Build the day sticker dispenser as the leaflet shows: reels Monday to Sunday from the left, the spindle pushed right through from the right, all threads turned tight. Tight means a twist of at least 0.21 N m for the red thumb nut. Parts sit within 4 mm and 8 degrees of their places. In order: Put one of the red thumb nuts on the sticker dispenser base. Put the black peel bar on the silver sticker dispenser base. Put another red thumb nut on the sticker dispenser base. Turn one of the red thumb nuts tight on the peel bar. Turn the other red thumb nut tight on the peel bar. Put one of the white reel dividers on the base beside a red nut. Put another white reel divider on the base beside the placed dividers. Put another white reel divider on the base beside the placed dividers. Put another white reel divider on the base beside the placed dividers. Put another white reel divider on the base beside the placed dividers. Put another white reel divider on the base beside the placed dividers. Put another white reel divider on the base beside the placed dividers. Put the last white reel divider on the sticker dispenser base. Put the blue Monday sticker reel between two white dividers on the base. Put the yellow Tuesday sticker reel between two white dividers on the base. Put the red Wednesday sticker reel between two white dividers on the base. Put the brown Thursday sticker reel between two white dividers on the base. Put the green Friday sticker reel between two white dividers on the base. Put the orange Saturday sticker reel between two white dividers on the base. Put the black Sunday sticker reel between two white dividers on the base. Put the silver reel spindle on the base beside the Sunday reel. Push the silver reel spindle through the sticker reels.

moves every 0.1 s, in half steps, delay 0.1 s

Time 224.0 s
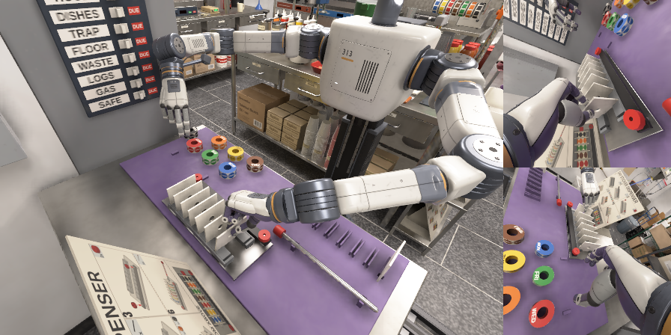C541 R453605416500600500521500402072t515503624i523590625m507590626r490540566l479539560e476568513 L495622333455588483569522431000t515460624i516446625m506455563r490457556l478458551e610576338

hold
L495504505492500491500
L488506510483500483500
L486510513480500479500
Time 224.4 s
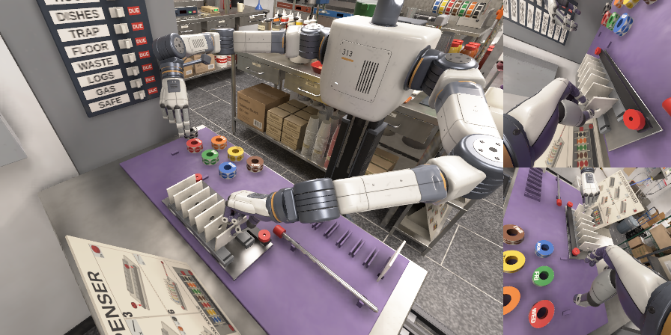C541 R453605415500600500521500402072t515503624i523590625m507590626r490540566l479539560e476568513 L494623334458588480570517430000t515460624i516446625m506455563r490457556l478458551e608573338

L488510510485500482500
L493506505490500490500
L498504502
L502502500
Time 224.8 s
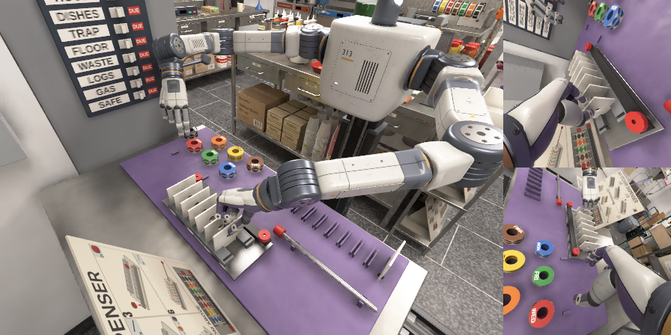C541 R453605416500600500521500402072t515503624i523590625m507590626r490540566l479539560e476568513 L492624335467590471571503429000t516460624i516446625m506455563r490457556l478458551e603569340

hold
hold
hold
hold
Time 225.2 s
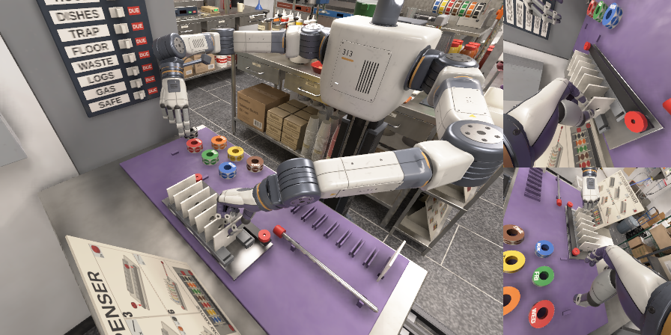C541 R453605415500600500521500402072t515503624i523590625m507590626r490540566l479539560e476568513 L493625335467590471571503429000t516460624i516446625m506455563r490457556l478458551e603569340

hold
Lt501496499i501505499
Lt501500500i500501500
Lt500502500i500498500
Lt500504500i499496500
Lt500504500i499496500
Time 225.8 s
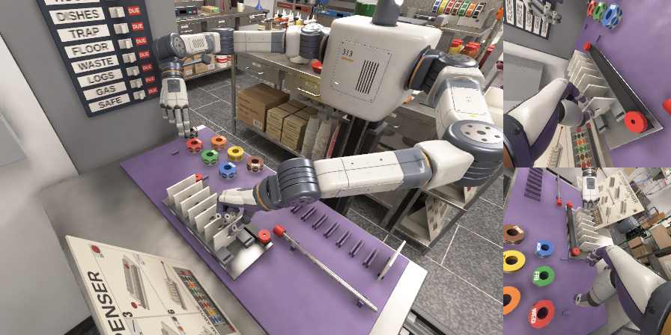C541 R453605415500600500521500402072t515503624i523590625m507590626r490540566l479539560e476568513 L493625335467590471571503429000t515462624i516444625m507455563r490457556l478458551e604569340

hold
Lt500503500i500498500m500499503r500500503l500501504
Li500498500m500501504r500501504l500501503
Lm500501508r500502507l501502506
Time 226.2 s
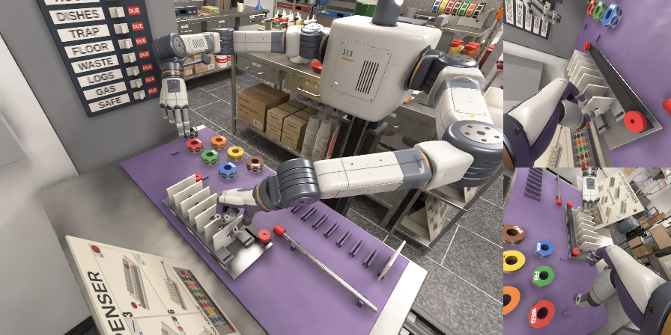C541 R453605415500600500521500402072t515503624i523590625m507590626r490540566l479539560e476568513 L493625335467590471571503429004t515466624i516440625m507455565r490458558l478459553e603569340

Lt500501500r500501504l500501503
L502484500m500499504r500499504
L506456499m500500502r500500502l500500502e509472494
L530442495m500500502r500500502e534462484
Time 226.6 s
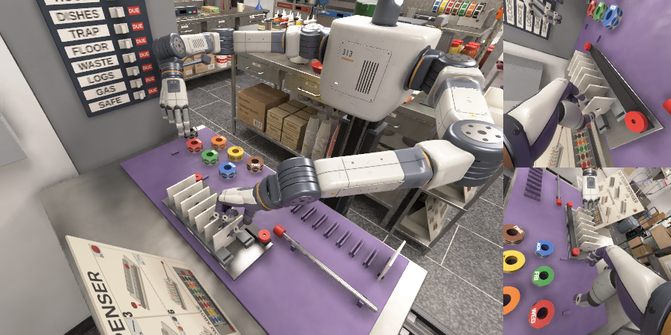C541 R453605415500600500521500402072t515503624i523590625m507590626r490540566l479539560e476568513 L493621335467590471571503429005t515467624i516439626m507456571r490458563l478460556e604567339

L566454492m500501503e570464473
L599476484r500501501l500500502
L611488482r500501501
L614498481502500498500
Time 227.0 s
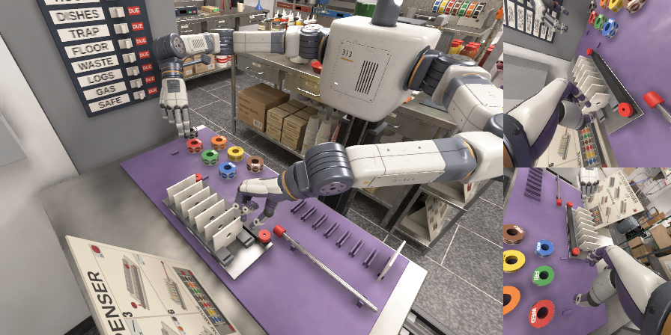C541 R453605415500600500521500402072t515503624i523590625m507590626r490540566l479539560e476568513 L509615333467590471571503429004t515467624i516439626m507457574r490459565l478460559e621562334

L613502485r500501501e607494486
L611504486r500500501l501501500
L611502484500502498500
L613502483
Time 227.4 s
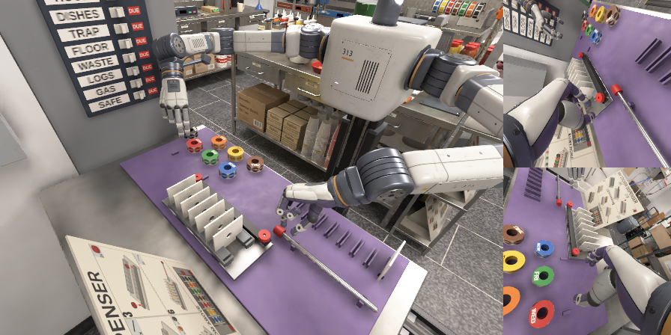C541 R453605416500600500521500402072t515503624i523590625m507590626r490540566l479539560e476568513 L532615330467590471571503429004t515467624i516439626m507457574r490460566l479461559e643562332

L611502484
L611504484502500498500e599496518
L613502483
L611500484
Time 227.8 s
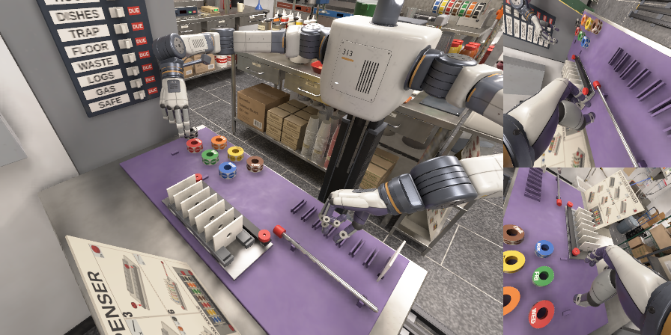C541 R453605415500600500521500402072t515503624i523590625m507590626r490540566l479539560e476568513 L554615326468590471570502429004t515467624i516439626m507457574r490460566l479461559e664562336

L611502484499502496500
L611504484
L609504484
L595514485
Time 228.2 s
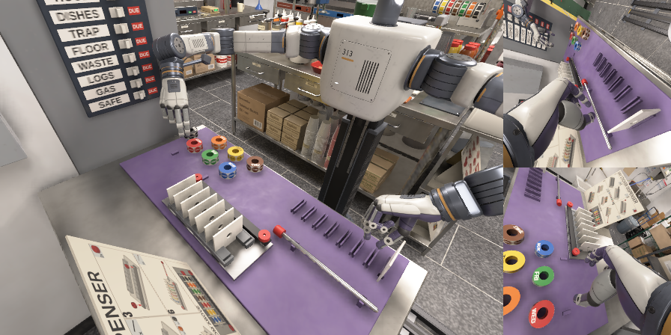C541 R453605415500600500521500402072t515503624i523590625m507590626r490540566l479539560e476568513 L576616323469590471570501428004t515467624i516439626m507457574r490460566l479461559e682562344

L571534489
L540550495
L518556497
L504542497
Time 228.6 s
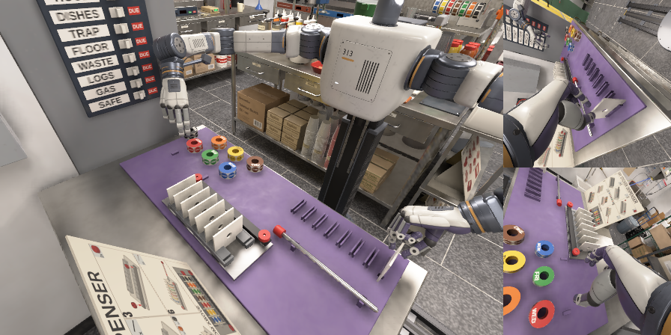C541 R453605415500600500521500402072t515503624i523590625m507590626r490540566l479539560e476568513 L587624322469591471570501428004t515467624i516439626m507457574r490460566l479461559e688563349

L500522498
hold
L500500502
hold
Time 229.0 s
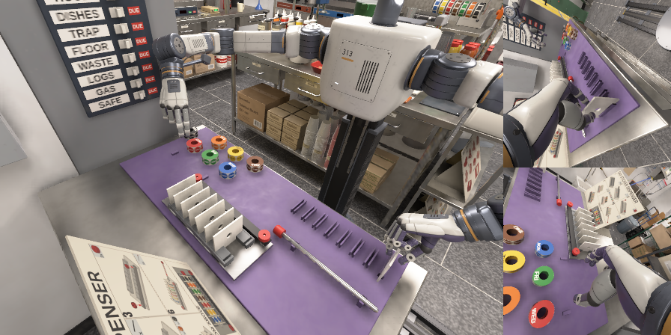C541 R453605415500600500521500402072t515503624i523590625m507590626r490540566l479539560e476568513 L587627322469591471570501428004t515467624i516439626m507457574r490460566l479461559e688563348

Lt500496500i500505500
L498500500
Lt500496500i501505500
Lt500496500i501506500
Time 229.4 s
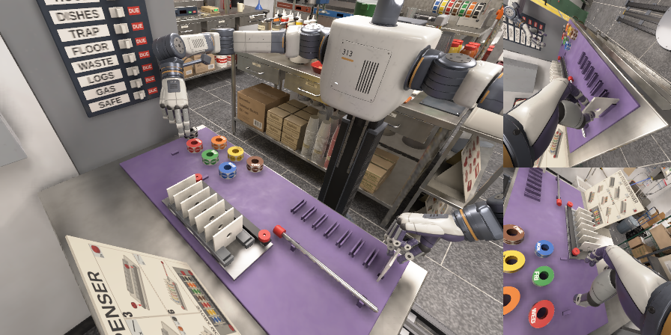C541 R453605415500600500521500402072t515503624i523590625m507590626r490540566l479539560e476568513 L587627322469591471570501428000t515463624i516444626m507457574r490460566l479461559e688563348

Lt500496500i501505500
Lt500496500
L498496500t500497499i500505498
L490472500502500502500t501493497i501509496m500500498r500500498l500499498
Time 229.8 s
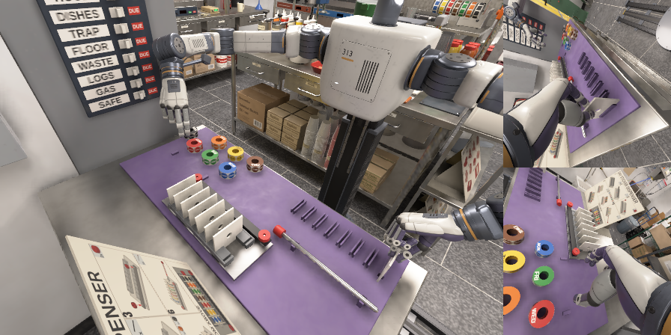C541 R453605415500600500521500402072t515503624i523590625m507590626r490540566l479539560e476568513 L586627322469591471570501428000t515462625i516446626m507457574r490460566l479461559e688563348

L474448501505500503500t501490496i502511495m500500497r500500497l501500497
L441448501510498508500i502510496
L411466500515498514500m500500497r500500497l501500497e442500462
L392482501517498517500m500500497r500500497e425502457
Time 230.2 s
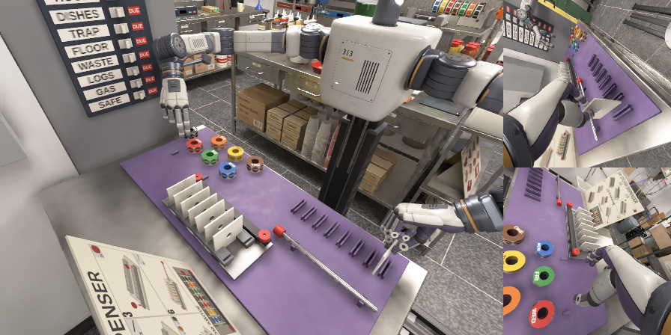C541 R453605416499600500521500402072t515503624i523590625m507590626r490540566l479539560e476568513 L576618322465591476570509429000t515461624i517447625m507457571r490460563l480461556e682563344

L386486500517498517500m500500497l500500498
L387490502519498517500m500500497r500500497l500500498
L389488502518498519500
L389488502518496519500m500500497r500500497l500499498
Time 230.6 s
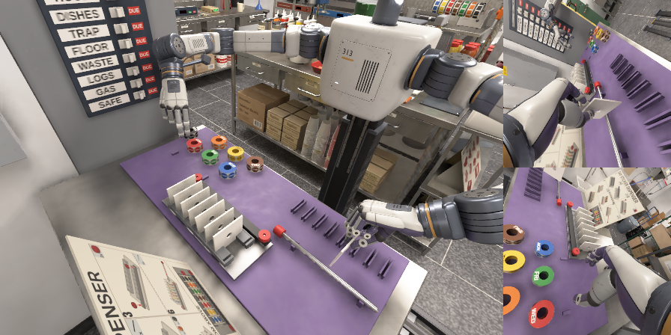C541 R453605415500600500521500402072t515503624i523590625m507590626r490540566l479539560e476568513 L553615323454588487569526432000t515461624i517447625m507457567r491460560l479461554e665566337

L391490502518496519500
L389490502518498519500m500500497r499499498l500499498
L386488500518498519500e409548492
L386488500518498519500e405564501
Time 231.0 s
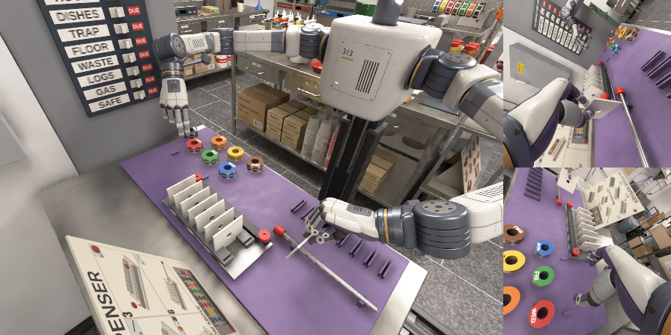C541 R453605415499600500521500402072t515503624i523590625m507590626r490540566l479539560e476568513 L530613323444583498566543438000t515461624i517447625m507456564r490459557l479460552e647573333

L389492502517496517500m500499499r500499499l500499499e402570510
L393502503517496517500e402572520
L403516502515498516500e403562526
L435534502510498512500m500499499r500498499l500499500e429554525
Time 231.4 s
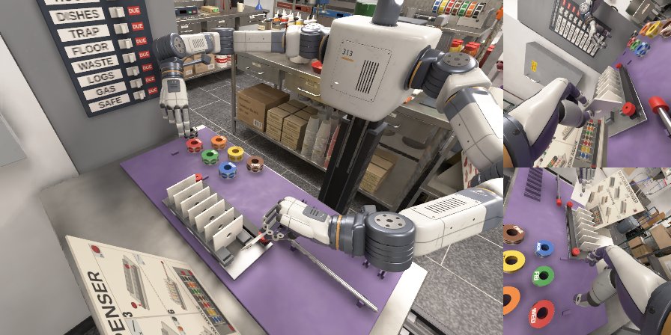C541 R453605415500600500521500402072t515503624i523590625m507590626r490540566l479539560e476568513 L508613324435576506561557445000t515461624i517447625m507456563r490459556l478459551e627587337

L464542501505498507500e458546524
L488534500e482532515
L496516501
hold
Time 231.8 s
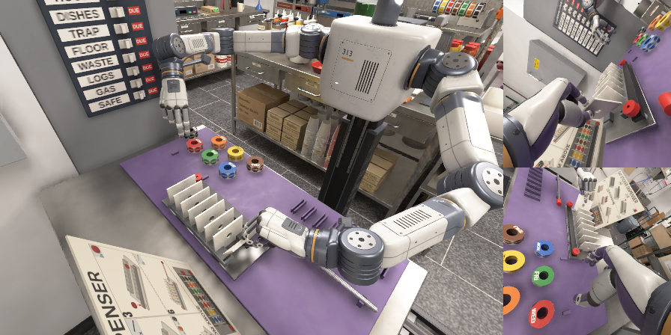C541 R453605415500600500521500402072t515503624i523590625m507590626r490540566l479539560e476568513 L503619324432573508559560447000t515461624i517447625m507455563r490457556l478458551e621593340

L500500500
hold
hold
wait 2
L500500500t502490497i501510497
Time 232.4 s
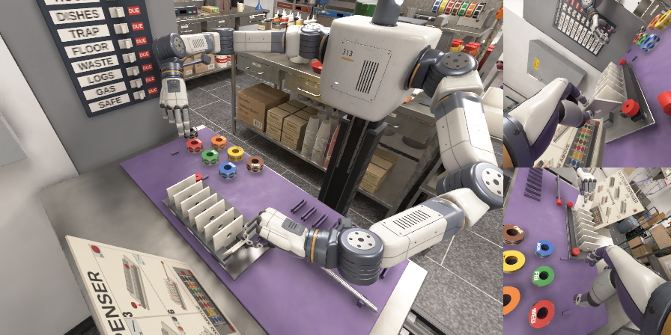C541 R453605415500600500521500402072t515503624i523590625m507590626r490540566l479539560e476568513 L503619324432573508560560447000t515461624i517447625m507455563r490457556l478458551e621593340

hold
hold
hold
R525512491500506500500 L502508500500498502500
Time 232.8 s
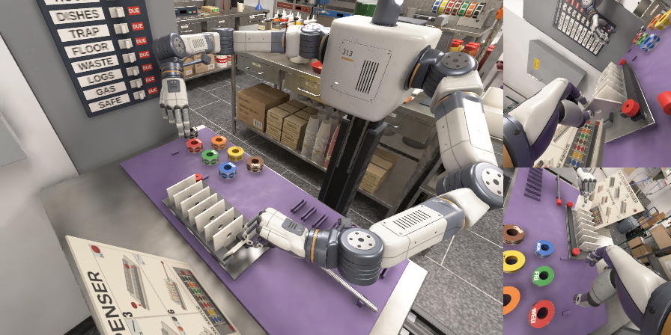C541 R453605415500600500521500402072t515503624i523590625m507590626r490540566l479539560e476568513 L503619324432573508560560447000t515461624i516447626m507455563r490457556l478458551e621593340

R550526483500512500500 L502516498501496504500
R573540475500518500500 L504516497
R582544471500522500500 L502508498
R590548469500524500500 L500506498
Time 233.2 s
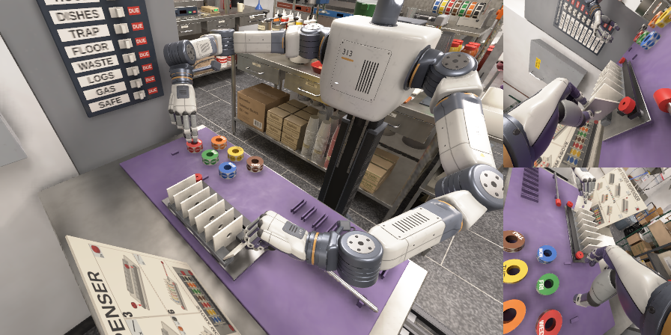C541 R461609412500600500514500401072t515503624i523590625m507590626r490540566l479539560e476569514 L504622324431572507559561448000t515461624i516447626m507455563r490457556l478458551e622595341

R590548469498524500500 L500506498
R586552470498524498500 L502506498
R579554473500522498500 L504504497
R556554482500514498500 L504504497
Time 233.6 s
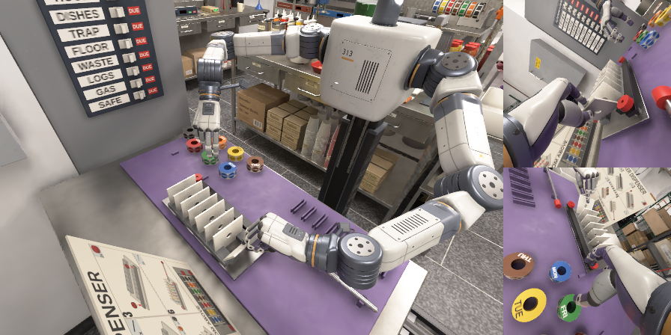C541 R481621406500600500496500400072t515503624i523590625m507590626r490540566l479539560e476574512 L504623324431572507559562448000t515461624i516447626m507455563r490457556l478458551e622596341

R532550488500508500500 L504504497
R511532496 L502504498
L498504500500500498500
L493500507492500489500
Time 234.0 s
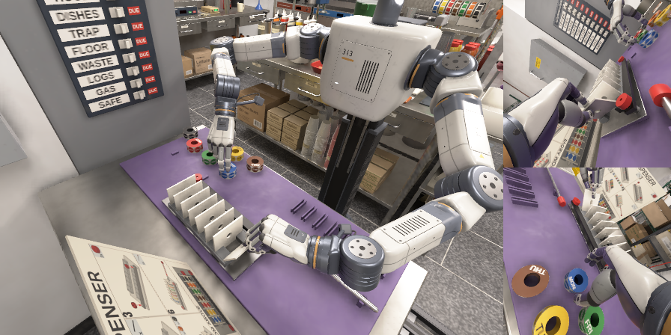C541 R487629404500600500490500400072t515503624i523590625m507590626r490540566l479539560e476577510 L504623323431572507559562448000t515461624i516447626m507455563r490457556l478458551e622596341

R500500500 L488494514482500481500
L485492517475500476500
L483496517473500474500
L481498518475500474500e479440486
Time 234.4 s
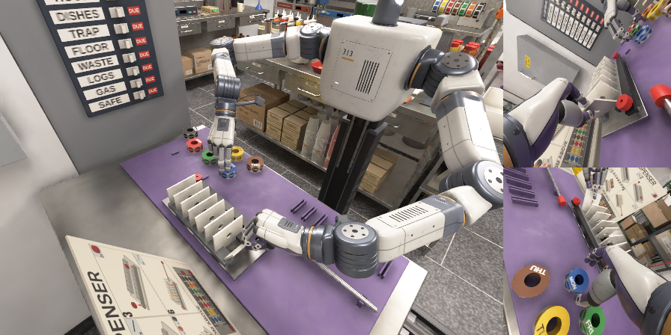C541 R487629404500600500490500400072t515503624i523590625m507590626r490540566l479539560e476577510 L503622325441580497566547442000t515461624i516447626m507455563r490457556l478458551e621588338

L483502517477500476500
L488504512485500484500
L493508505493500493500
hold
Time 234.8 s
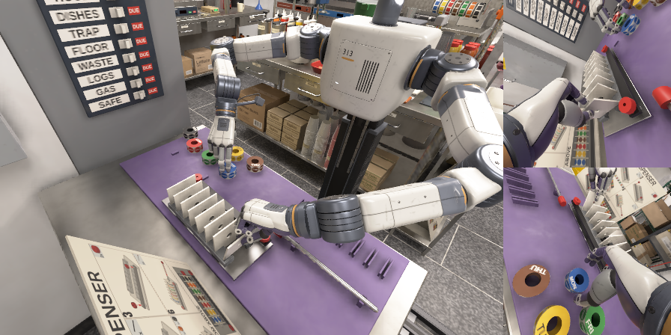C541 R487629404500600500490500400072t515503624i523590625m507590626r490540566l479539560e476577510 L500621327451586486571530437000t514461624i516447626m507455563r490457556l478458551e618580337

hold
hold
hold
hold
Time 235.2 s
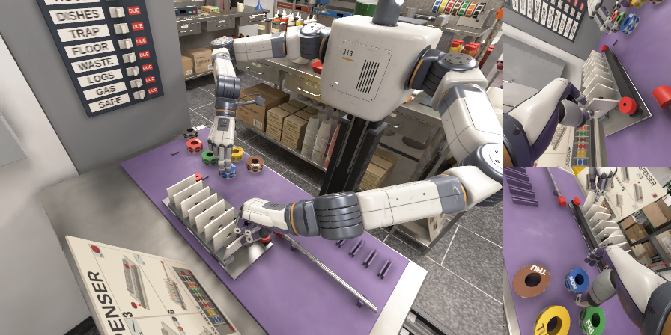C541 R487628404500600500490500400072t515503624i523590625m507590626r490540566l479539560e476577510 L500621327451586485572529437000t514461624i516447626m507455563r490457556l478458551e618580337

R496502499
Lt504490497
hold
R498502498
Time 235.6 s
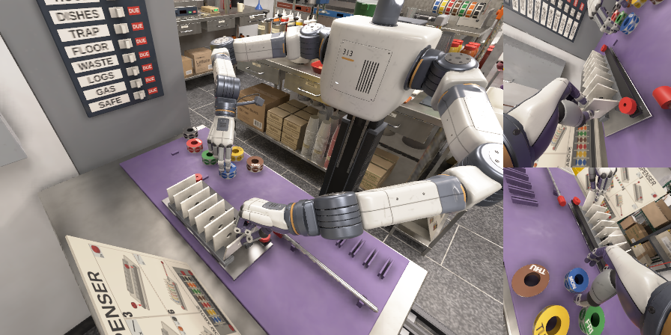C541 R486629404500600500490500400072t515503624i523590625m507590626r490540566l479539560e476577510 L500621327451586485572529437000t515461624i516447626m507455563r490457556l478458551e618580337

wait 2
L502502498504500501500
L505496495507500507500
L507496493515502514500
L509498492520502519500
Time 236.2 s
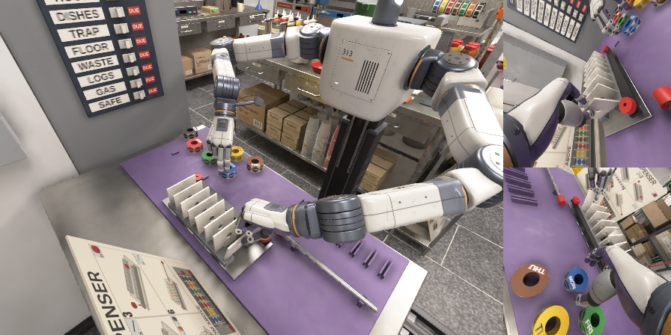C541 R486629404500600500490500400072t515503624i523590625m507590626r490540566l479539560e476577510 L501621327448585490570535438000t516461624i516447626m507455563r490457556l478458551e619582337

L510500490524500522500
L510502490523500524500
L506502491520500521500
L505502493515500516500
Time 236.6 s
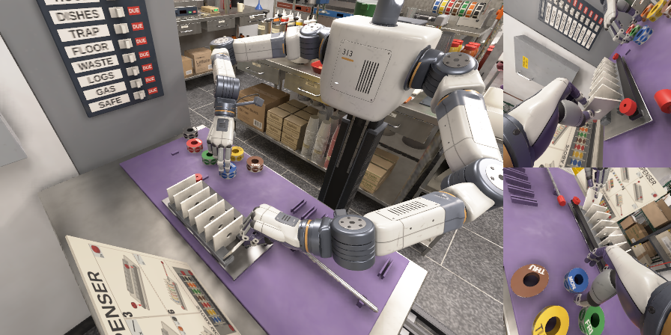C541 R486629404500600500490500400072t515503624i523590625m507590626r490540566l479539560e476577510 L503621325436577502563554444000t516461624i516447626m507455563r490457556l478458551e622592339

L504500497510500510500
L502500500505500505500
hold
hold
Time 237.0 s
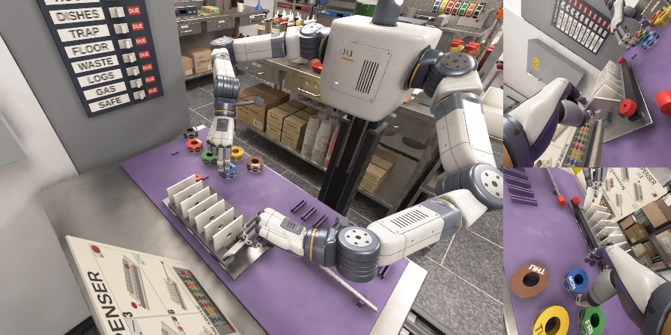C541 R486629404500600500490500400072t515503624i523590625m507590626r490540566l479539560e476577510 L503621325432573506560560447000t516461624i516447626m507455563r490457556l478458551e622594340

hold
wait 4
L505504495496508503500
L507506493495514505500
L507508493497512505500
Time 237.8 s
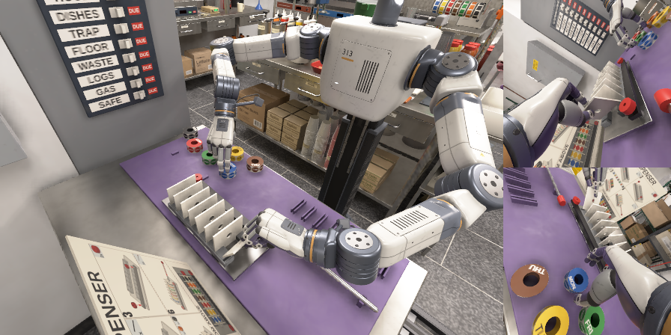C541 R486629404500600500490500400072t515503624i523590625m507590626r490540566l479539560e476577510 L504621324432573507557560443000t516461624i516447626m507455563r490457556l478458551e620595341

L502506498
L502506498
L502506498
hold
